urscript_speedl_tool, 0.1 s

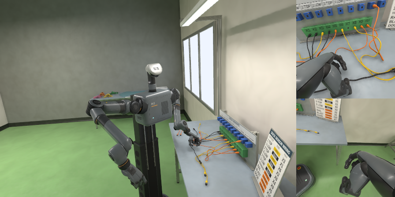R -120 655 882, -9 91 40, 81 31 -50, 12, tips 18 26 107, 26 66 109, 6 44 75, -13 40 67. L 346 808 1513, -10 89 -45, -96 -20 -18, 12, tips 17 -26 108, 26 -66 109, 6 -44 75, -13 -40 67. Base. Camera 849, -2 22 98, 100 9 0

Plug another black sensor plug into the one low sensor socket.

speedl(in_tool([0.000, 0.000, 0.000, 0.00, 0.00, 0.00]), a=5) # right
rq_move(222) # right
set_thumb([0.000, 0.000, 0.000]) # right
set_index([0.000, 0.000, 0.000]) # right
set_middle([0.000, 0.000, 0.000]) # right
set_ring([0.000, 0.000, 0.000]) # right
speedl(in_tool([0.035, 0.016, 0.048, 0.32, -0.46, 0.15]), a=5) # left
rq_move(216) # left
set_thumb([-0.006, 0.012, 0.002]) # left
set_index([0.001, -0.012, 0.009]) # left
set_middle([0.000, 0.000, 0.000]) # left
set_ring([0.000, 0.000, 0.000]) # left
set_base([0.000, 0.000, 0.00])
